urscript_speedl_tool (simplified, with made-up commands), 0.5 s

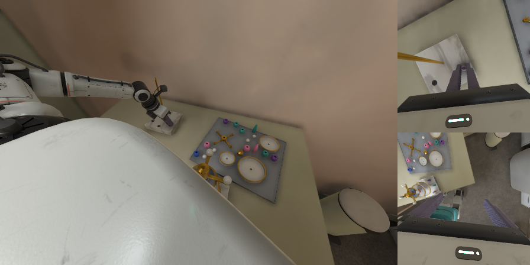R 308 91 -24, 0 100 0, 71 0 -70, 128. L -162 515 523, 23 93 30, 79 0 -61, 16. Base. Head 45 49. Camera 565, 0 75 66, 100 0 0

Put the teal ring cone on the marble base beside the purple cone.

right: speedl(in_tool([0.000, 0.000, 0.000, 0.00, 0.00, 0.00]), a=5)
right: rq_move(0)
left: speedl(in_tool([-0.004, 0.000, -0.024, 0.00, 0.00, 0.00]), a=5)
left: rq_move(203)
set_base([0.000, 0.000, 0.000])
set_head([0.00, 0.00])
